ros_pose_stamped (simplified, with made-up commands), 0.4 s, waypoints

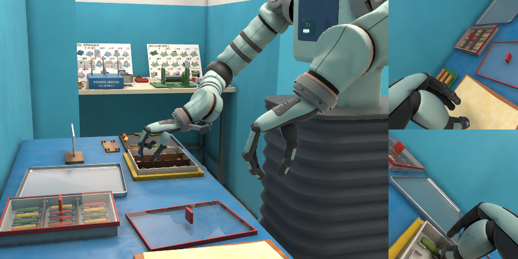R 489 -79 847, 37 1 -93, 93 -4 37, 7, tips 12 25 104, 13 53 105, 5 36 61. L 387 430 963, 0 0 -100, -98 17 0, 22, tips 13 -22 105, 17 -56 105, 3 -57 105. Base. Camera 673 1021 1166, -26 -94 -22, -96 26 2
right_pose: {position: {x: 0.4887, y: -0.0788, z: 0.8466}, orientation: {x: 0.708, y: 0.680, z: 0.139, w: 0.128}}
right_gripper: {position: 0.0073}
right_thumb: {thumb_x: 0.0122, thumb_y: 0.0247, thumb_z: 0.1044}
right_index: {index_x: 0.0128, index_y: 0.0528, index_z: 0.1050}
right_middle: {middle_x: 0.0054, middle_y: 0.0363, middle_z: 0.0613}
left_pose: {position: {x: 0.3872, y: 0.4303, z: 0.9632}, orientation: {x: 0.643, y: -0.766, z: 0.001, w: 0.002}}
left_gripper: {position: 0.0216}
left_thumb: {thumb_x: 0.0128, thumb_y: -0.0222, thumb_z: 0.1046}
left_index: {index_x: 0.0175, index_y: -0.0561, index_z: 0.1055}
left_middle: {middle_x: 0.0035, middle_y: -0.0567, middle_z: 0.1054}
base: {forward: 0.0000, left: 0.0000, turn_left: 0.000}

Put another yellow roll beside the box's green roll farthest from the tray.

right_pose: {position: {x: 0.4926, y: -0.2325, z: 0.8626}, orientation: {x: 0.740, y: 0.663, z: 0.081, w: 0.078}}
right_gripper: {position: 0.0068}
right_thumb: {thumb_x: 0.0124, thumb_y: 0.0244, thumb_z: 0.1045}
right_index: {index_x: 0.0122, index_y: 0.0535, index_z: 0.1050}
right_middle: {middle_x: 0.0054, middle_y: 0.0363, middle_z: 0.0623}
left_pose: {position: {x: 0.3874, y: 0.4296, z: 0.9634}, orientation: {x: 0.643, y: -0.766, z: 0.001, w: 0.001}}
left_gripper: {position: 0.0222}
left_thumb: {thumb_x: 0.0128, thumb_y: -0.0217, thumb_z: 0.1049}
left_index: {index_x: 0.0175, index_y: -0.0562, index_z: 0.1055}
left_middle: {middle_x: 0.0035, middle_y: -0.0571, middle_z: 0.1053}
base: {forward: 0.0000, left: -0.0001, turn_left: 0.000}
